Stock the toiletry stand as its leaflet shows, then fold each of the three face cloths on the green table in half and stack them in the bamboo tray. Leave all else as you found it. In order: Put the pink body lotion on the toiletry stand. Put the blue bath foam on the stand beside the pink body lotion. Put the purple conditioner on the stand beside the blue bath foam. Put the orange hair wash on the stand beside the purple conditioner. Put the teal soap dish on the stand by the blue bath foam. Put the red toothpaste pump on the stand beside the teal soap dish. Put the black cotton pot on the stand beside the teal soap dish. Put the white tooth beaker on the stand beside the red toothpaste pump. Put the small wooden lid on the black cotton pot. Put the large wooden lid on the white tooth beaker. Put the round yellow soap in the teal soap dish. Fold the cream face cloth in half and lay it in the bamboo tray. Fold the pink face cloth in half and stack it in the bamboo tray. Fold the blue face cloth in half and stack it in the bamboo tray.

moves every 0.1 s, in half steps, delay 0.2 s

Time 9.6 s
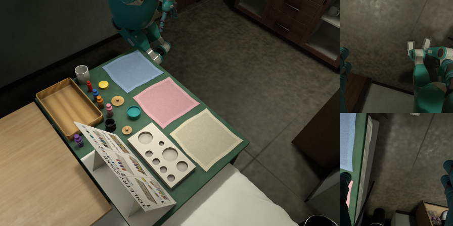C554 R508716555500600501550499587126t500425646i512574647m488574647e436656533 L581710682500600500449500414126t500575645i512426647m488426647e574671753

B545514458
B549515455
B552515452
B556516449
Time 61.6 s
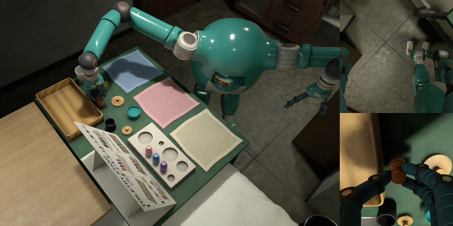C554 R426746442500600500573500569011t500486645i512515646m488513646e453674511 L653711412500600500401500512126t500575645i512426647m488426647e716671448

R500490500
R500480500
R500468502
R500458500
R500450500e501502506
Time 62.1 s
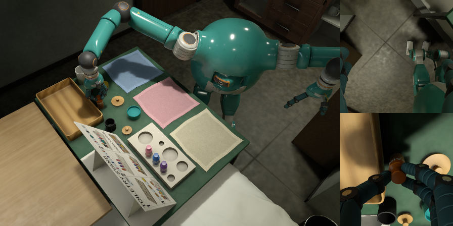C554 R426743442500600500573500569011t500486645i512515646m488513646e454674511 L653711412500600500401500512126t500575645i512426647m488426647e716671448

R503442497e498506500
R515442486
R532448470
R549462452
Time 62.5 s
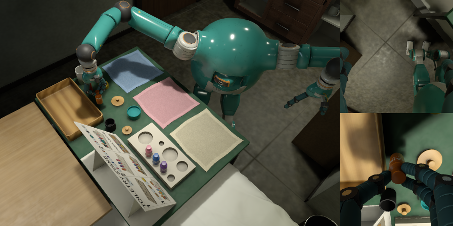C554 R426732442500600500573500569011t500486645i512515646m488513646e454674511 L653711412500600500401500512126t500575645i512426647m488426647e716671448

R560478437
R567486433
R567486433
R567486433
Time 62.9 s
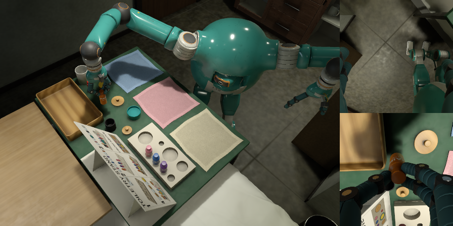C554 R437725431500600500573500569011t500486645i512515646m488513646e452673503 L653711412500600500401500512126t500575645i512426647m488426647e716671448

R567486433
R567486433
R565484434
R565484434
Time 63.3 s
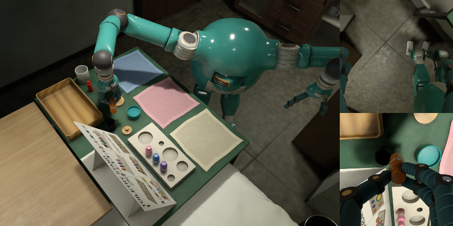C554 R452722416500600500573500569011t500486645i512515646m488513646e450674489 L653711412500600500401500512126t500575645i512426647m488426647e716671448

R567486433
R567490433
R564494432e517498420
R562498430
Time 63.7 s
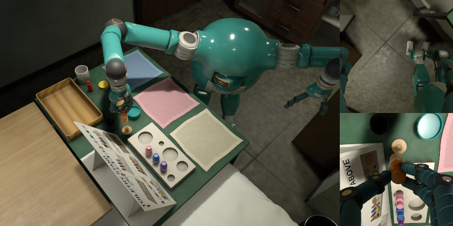C554 R466719402500600500573500569011t500486645i512515646m488513646e451675472 L653711412500600500401500512126t500575645i512426647m488426647e716671448

R564498430
R564502430
R564500430
R564500430
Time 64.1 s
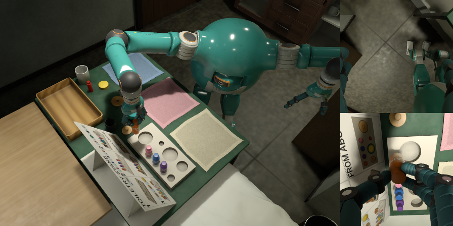C554 R480718387500600500573500569011t500486645i512515646m488513646e456675454 L653711412500600500401500512126t500575645i512426647m488426647e716671448

R564500430
R564500430
R564498432
R564498432
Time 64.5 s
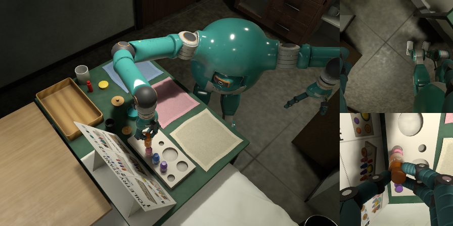C554 R493718372500600500573500569011t500486645i512515646m488513646e466676438 L653711412500600500401500512126t500575645i512426647m488426647e716671448

R564500432
R562504430
R559510435
R543532453
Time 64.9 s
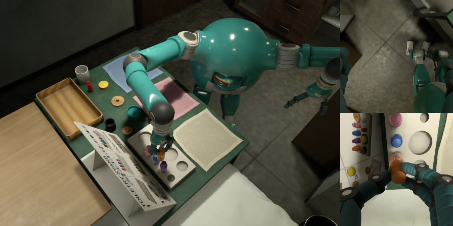C554 R507718357500600500573500569011t500486645i512515646m488513646e481677423 L653711412500600500401500512126t500575645i512426647m488426647e716671448

R523554474
R506562490
R502556498
R500546500
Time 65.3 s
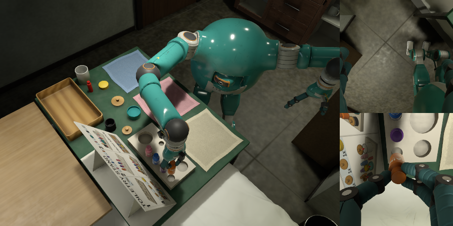C554 R515726349500600500573500569011t500486645i512515646m488513646e488681418 L653711412500600500401500512126t500575645i512426647m488426647e716671448

R500538500
R500528500t500511496i500490496
R500520500e498500500
hold
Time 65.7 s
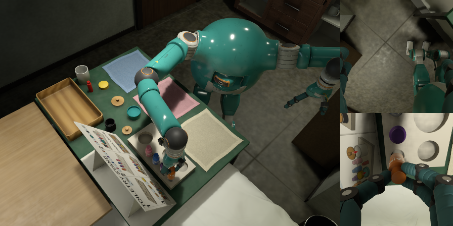C554 R515736349500600500573500569011t500486645i512515646m488513646e486685418 L653711412500600500401500512126t500575645i512426647m488426647e716671448

R500502500
hold
hold
R500500500
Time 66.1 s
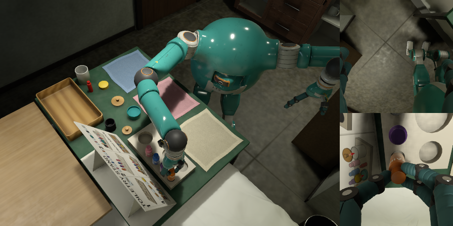C554 R515738349500600500573500569011t500486645i512514646m488513646e486685418 L653711412500600500401500512126t500575645i512426647m488426647e716670448

R500502500
R500504500502500500500
R500504500
R502504500
R502504500
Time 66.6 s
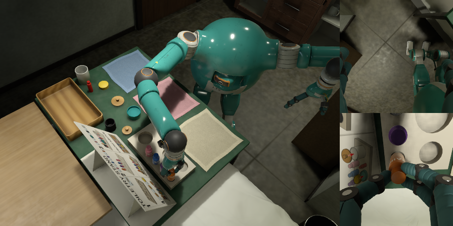C554 R515738349500600501573500569011t500486645i512514646m488513646e486685418 L653711412500600500401500512126t500575645i512426647m488426647e716670448

R500506500
R500506500
R500508500
R500508500
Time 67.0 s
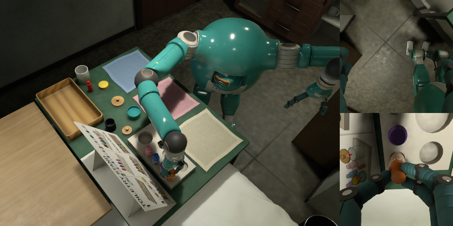C554 R515740349500600501573500569011t500486645i512514646m488513646e486686418 L653711412500600500401500512126t500575645i512426647m488426647e716670448

R500508500
R500508500
R500510500
R500510500
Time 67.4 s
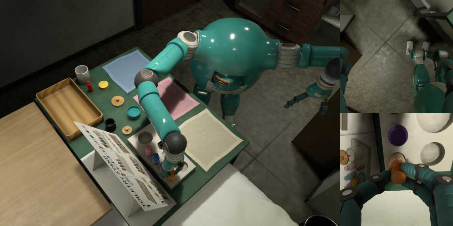C554 R515741349500600500573500569011t500486645i512514646m488513646e486686418 L653711412500600500401500512126t500575645i512426647m488426647e716670448

R500508500
R500508500
R500506500
R500504500
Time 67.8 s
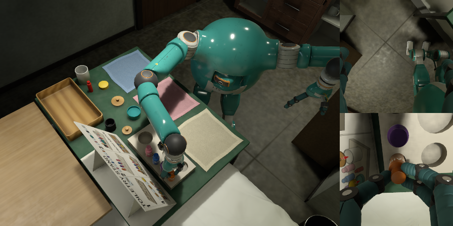C554 R515743349500600500573500569011t500486645i512514646m488513646e486687418 L653711412500600500401500512126t500575645i512426647m488426647e716670448

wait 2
Rt500509496i500493497m500493497
Rt500503499i500498499m500498499
Rt500499500i500501500m500501500
Rt500498500i500502500m500502500
Rt500497500i500503500m500503500
Rt500496500i500504500m500504500
Rt500489500i500511500m500511500
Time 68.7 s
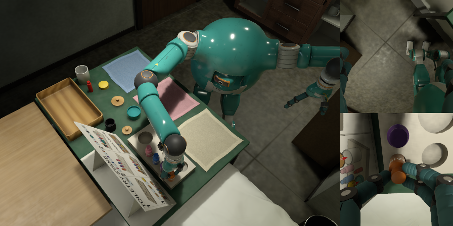C554 R515744349500600500573500569016t500484645i512517646m488516647e486687418 L653711412500600500401500512126t500575645i512426647m488426647e716670448

Ri500508500
Rt500493500m500507500
hold
hold
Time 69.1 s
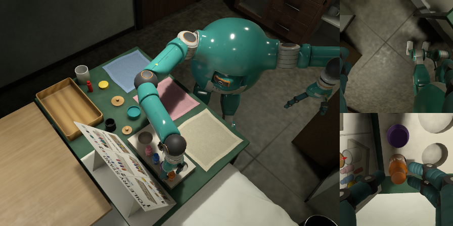C554 R515744349500600500573500569035t500474645i512525646m488525647e486688418 L653711412500600500401500512126t500575645i512426647m488426647e716670448

hold
R500490500t500492500i500509500m500509500
R500480500t500483500i500517500m500517500
R500466500t500477500i500523500m500523500
R499460504t500483500i500517500m500517500
R493456514500494500500
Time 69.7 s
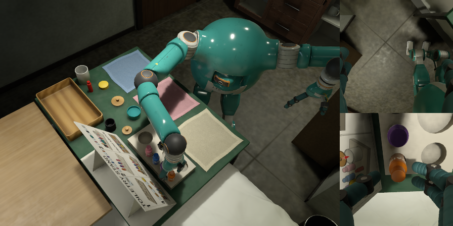C554 R515741349500600500573500569057t500462646i512536647m488536647e486686418 L653711412500600500401500512126t500575645i512426647m488426647e716670448

R487460525500486500500
R478476538500478500500
R474494547500472500500
R469504554500470500500
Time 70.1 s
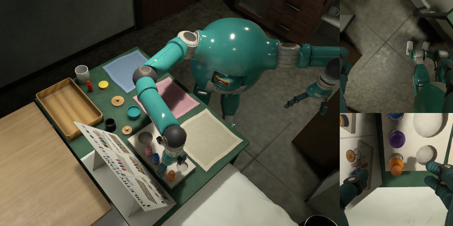C554 R513732352500600500568500574083t500449646i512549646m488549647e481682421 L653711412500600500401500512126t500575645i512426647m488426647e716670448

R470504556502468500500
R470502556502468500500
R468502557500468500500
R468502557500468500500
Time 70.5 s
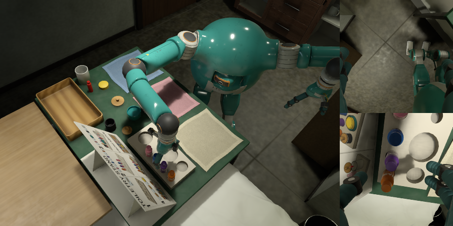C554 R507733364500600500549500587083t500449646i512549646m488550647e470682431 L653711412500600500401500512126t500575645i512426647m488426647e716670448

R468502557502468500500
R470504556502468500500
R470502556500468500500
R468502557500468500500
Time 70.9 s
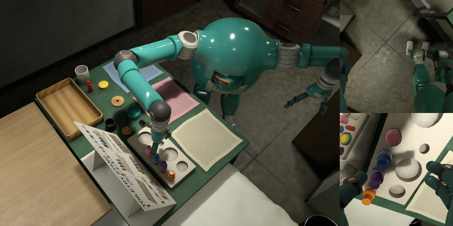C554 R500733376500600500527500596083t500449646i512549646m488550647e461681442 L653711412500600500401500512126t500575645i512426647m488426647e716670448

R468502557502468500500
R470504556502468500500
R470502556500470500500
R468502557500470500500
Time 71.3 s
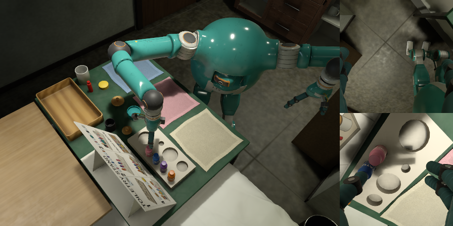C554 R493734388500600500503500600083t500449646i512549646m488550647e455680455 L653711412500600500401500512126t500575645i512426647m488426647e716670448

R468502557500468500500
R470502556502468500500
R470502556502468500500
R470502556500468500500
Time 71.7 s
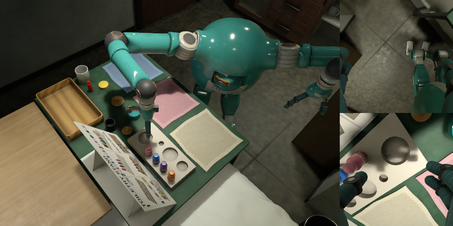C554 R487734401500600500480500598083t500449646i512549646m488550647e451678469 L653711412500600500401500512126t500575645i512426647m488426647e716670448

R468504557500468500500
R468504557500468500500
R466506559502468500500e502488571
R465518563502470500500e505492575
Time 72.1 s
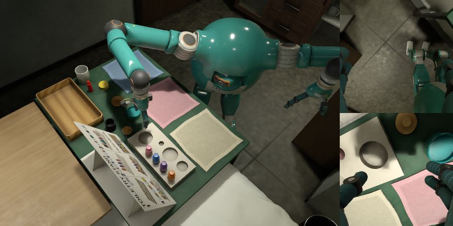C554 R480735413500600500457500590083t500449646i512549646m488550647e449674484 L653711412500600500401500512126t500575645i512426647m488426647e716670448

R462532566500470500500
R463542562500474500500
R469550552500478500500
R480554531500486500500
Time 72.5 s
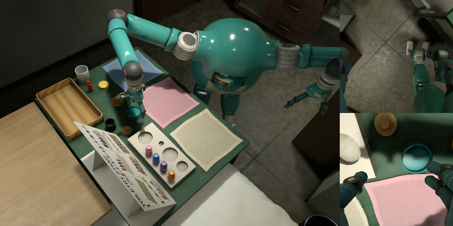C554 R472740426500600500438500578083t500449646i512549646m488550647e451672500 L653710412500600500401500512126t500575645i512426647m488426647e716671448

R489556515
R497550505
R498540500
R500530500
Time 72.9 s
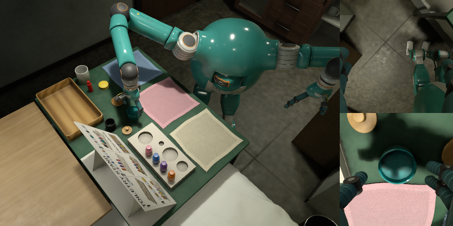C554 R469751433500600500432500573083t500449646i512550646m488550647e452671502 L653711412500600500401500512126t500575645i512426647m488426647e716671448

R500520500
R500510500
hold
R500500500
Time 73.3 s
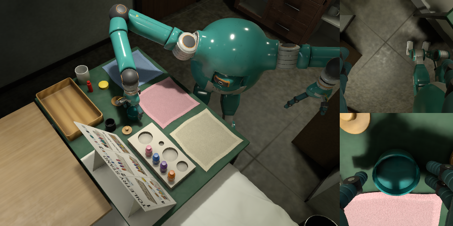C554 R469757433500600500432500573083t500449646i512550646m488550647e452671501 L653711412500600500401500512126t500575645i512426647m488426647e716671448

hold
Rt500506500i500495500m500496500
R502500500t500507500
R506500501i500495500m500495500
Rt500502500i500495500m500495500
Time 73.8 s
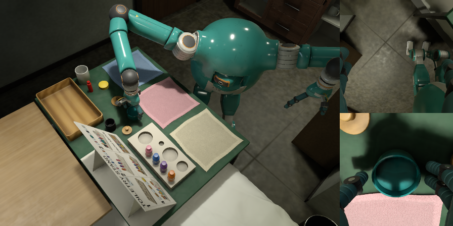C554 R469757433500600500432500573076t500453646i512546646m488547647e452671501 L653711412500600500401500512126t500575645i512426647m488426647e716671448

Ri500495500m500495500
Rt500501500i500495500m500495500
Rt500504500i500495500m500495500
Ri500495500m500495500
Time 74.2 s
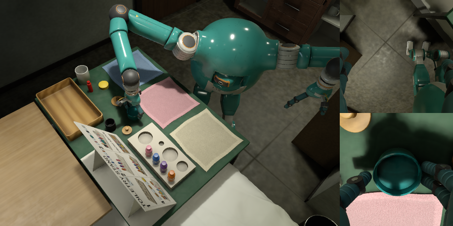C554 R469757433500600500432500573069t500455646i512541646m488542647e452671501 L653711412500600500401500512126t500575645i512426647m488426647e716671448

Rt500505500i500499500m500495500
Rt500505500i500501500m500501500
Rt500502500i500498500m500498500
Rt500507499i500493499m500494499
Rt500512498i500488499m500489498
Rt500513498i500488499m500488499
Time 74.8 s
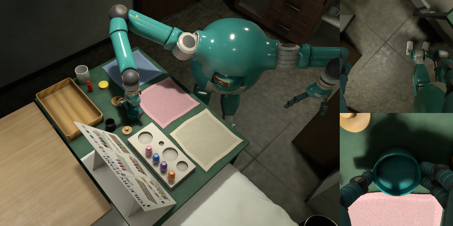C554 R469757433500600500432500573061t500460646i512538646m488539647e452671501 L653711412500600500401500512126t500575645i512426647m488426647e716671448

Rt500514498i500488499m500488499
R500498500
R500490500
R500480500
R500470500
R502460498e501504512
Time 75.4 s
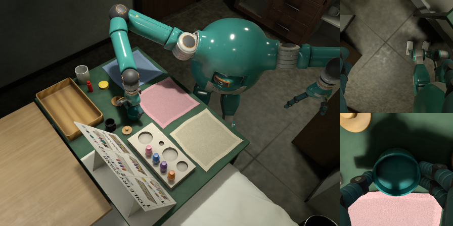C554 R469755433500600500432500573060t500460646i512538647m488538647e452671501 L653711412500600500401500512126t500575645i512426647m488426647e716671448

R502452498
R505448495
R518458480
R534472459
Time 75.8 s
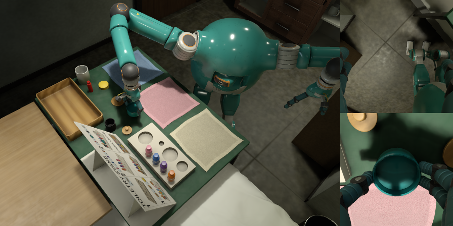C554 R470746432500600500432500573060t500460646i512538647m488538647e453671504 L653711412500600500401500512126t500575645i512426647m488426647e716671448

R543486445
R548496440
R551500437
R551500437
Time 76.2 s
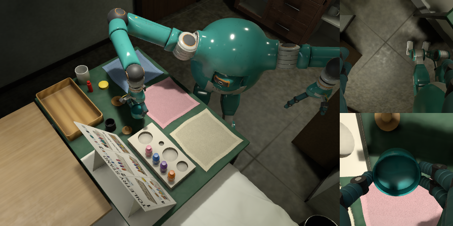C554 R478742422500600500432500573060t500460646i512538647m488538647e450674491 L653711412500600500401500512126t500575645i512426647m488426647e716671448

R551500437
R551498437
R551498437
R552500439
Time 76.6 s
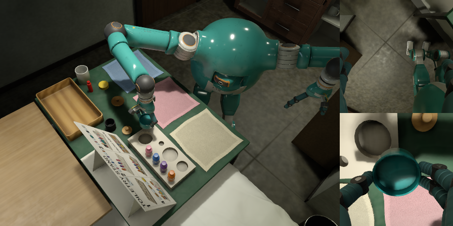C554 R489742408500600500432500573060t500460646i512538647m488538647e450678472 L653711412500600500401500512126t500575645i512426647m488426647e716671448

R552500439e523512421
R550500439e528508424
R549498437
R550500439
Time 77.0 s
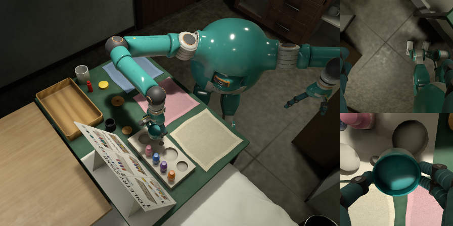C554 R500742395500600500432500573060t500460646i512538647m488538647e454681455 L653710412500600500401500512126t500575645i512426647m488426647e716671448

R549500444
R543500447
R537502455
R529510465
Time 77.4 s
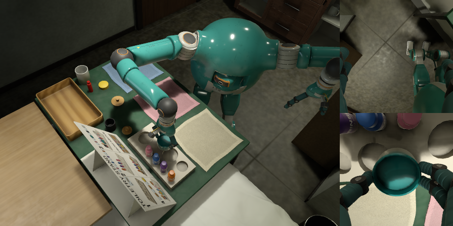C554 R510743382500600500432500573060t500460646i512538647m488538647e462684440 L653711412500600500401500512126t500575645i512426647m488426647e716671448

R519518477
R509524488
R503522495
R502516500
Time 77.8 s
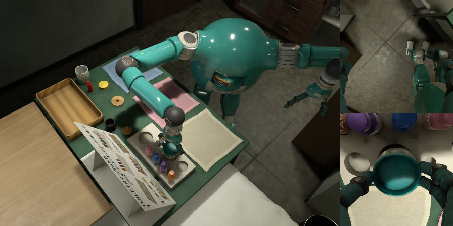C554 R515746377500600500432500573060t500460646i512538647m488538647e466687434 L653711412500600500401500512126t500575645i512426647m488426647e716671448

R500508500
hold
hold
hold
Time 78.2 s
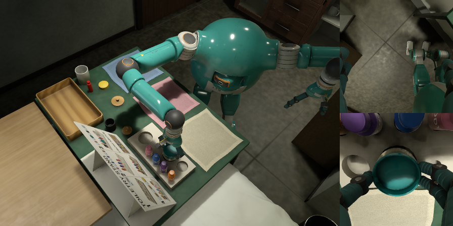C554 R515749377500600500432500573060t500460646i512538647m488538647e466688434 L653711412500600500401500512126t500575645i512426647m488426647e716671448

R498500500
hold
R498502500
hold
R500502500
R500504500
R500506500
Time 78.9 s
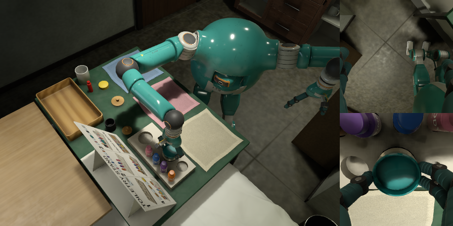C554 R514749377500600500432500573060t500460646i512538647m488538647e466688434 L653711412500600500401500512126t500575645i512426647m488426647e716671448

R500506500
R500506500
R500506500
R500508500
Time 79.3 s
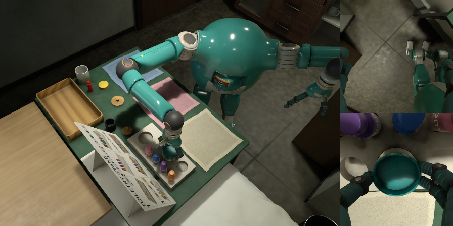C554 R514751377500600500432500573060t500460646i512538647m488538647e466689434 L653711412500600500401500512126t500575645i512426647m488426647e716671448

R500508500
R500508502
R500508502
R500508500
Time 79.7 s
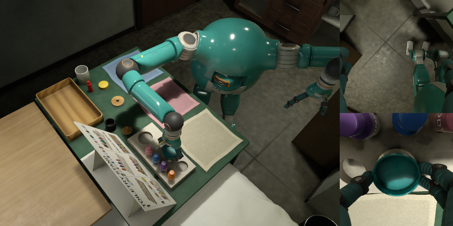C554 R514752377500600500432500573060t500460646i512538647m488538647e466690434 L653711412500600500401500512126t500575645i512426647m488426647e716671448

R500508500
hold
R500502500e498494502
hold
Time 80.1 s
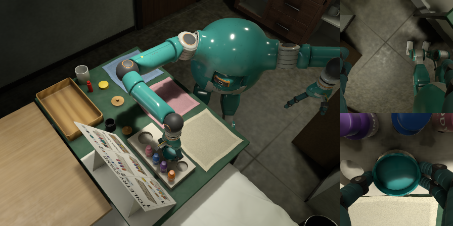C554 R514755377500600500432500573060t500460646i512538647m488538647e466690434 L653711412500600500401500512126t500575645i512426647m488426647e716671448

hold
hold
R500500500t500507499i500494499m500494499
Rt500499500i500499500m500499500
Rt500498500i500502500m500502500
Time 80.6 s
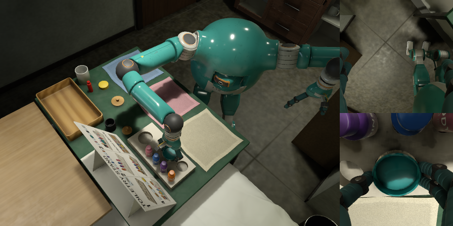C554 R514755377500600500432500573060t500460646i512538647m488538647e466690434 L653711412500600500401500512126t500575645i512426647m488426647e716671448

Rt500498500i500503500m500503500
Rt500497500i500504500m500504500
Rt500493500i500508500m500508500
Rt500494500
Rm500504500
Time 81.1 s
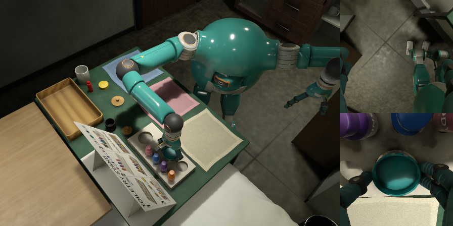C554 R514755377500600500432500573067t500457646i512541647m488541647e466690434 L653711412500600500401500512126t500575645i512426647m488426647e716671448

Rt500499500i500502500
hold
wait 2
R500490500t500509500i500492500m500492500
R500478500t500512500i500488500m500489500
